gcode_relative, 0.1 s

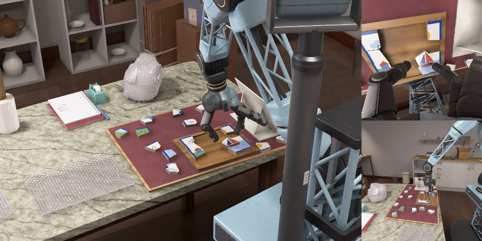R 543 -109 830, -8 -15 -99, -34 -92 17, 53, tips 0 -39 176, 30 122 159, 0 37 179, -30 125 157. Base. Camera -690 913 1878, 70 -48 -53, -57 -82 -2

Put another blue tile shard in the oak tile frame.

G91 G1 X-9.4 Y6.9 Z3.3 A0.6 B0.4 C9.0 S53.3
